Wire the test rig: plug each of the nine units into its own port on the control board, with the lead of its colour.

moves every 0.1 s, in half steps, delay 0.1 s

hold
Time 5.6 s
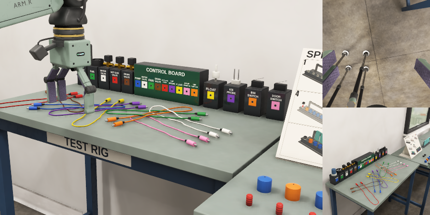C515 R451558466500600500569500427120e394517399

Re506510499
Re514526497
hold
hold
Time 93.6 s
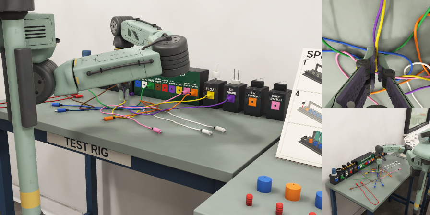C515 R466585605500600500598500520002e505537525

hold
hold
hold
R500506500500500500520
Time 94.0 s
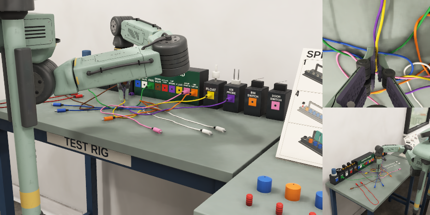C515 R466585605500600500598500520002e505537525

R500512500
hold
hold
hold
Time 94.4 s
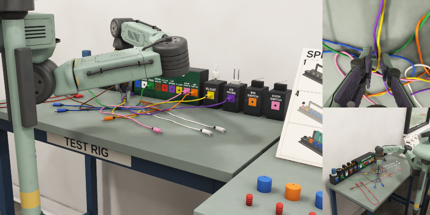C515 R466587605500600500598500520019e506538525

hold
hold
hold
hold
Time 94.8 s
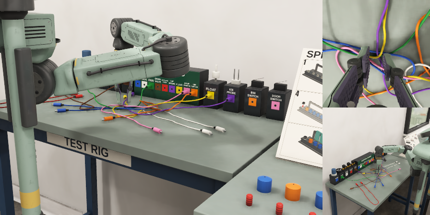C515 R466587605500600500598500520022e506538525

hold
R500478500
R499456504
R499446531504510501500
R502448559507524500500e486462539
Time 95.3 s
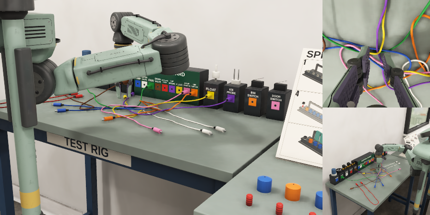C515 R466580606500600500598500519022e505536526

R504462589512540500500
R504480606516550498500
R507494610517552497500
R505498609518552495500e475482567
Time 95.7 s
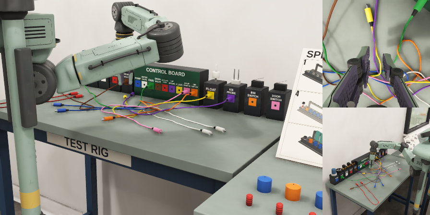C515 R466573626502600509599499487022e501529537

R504506606516552494500e471484570
R506516600516550494500e469492568
R505530573513536494500
R502536540508520496500
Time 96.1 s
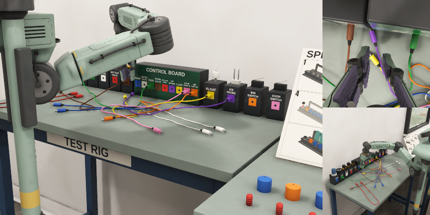C515 R467575649511598518587499452022e495526553

R502524516505508496500
hold
hold
R501500498500500500500
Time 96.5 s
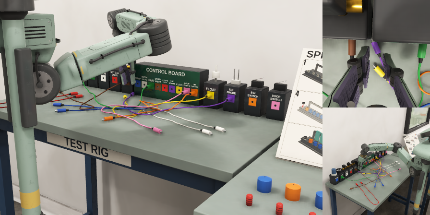C515 R467579652514597520584499446022e493528557

R499502497
R498504484496492502500
R496506469492480504500
R496510452488466507500
R493514438485456509500e521516464
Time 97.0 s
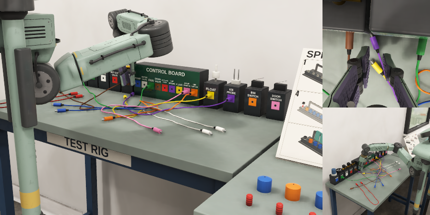C515 R467580649511598518588499452022e495529555

R495516432480452508500e519512464
R495518432480452506500e515514469
R494530443482458505500e511520483
R495542461486468503500e508522491
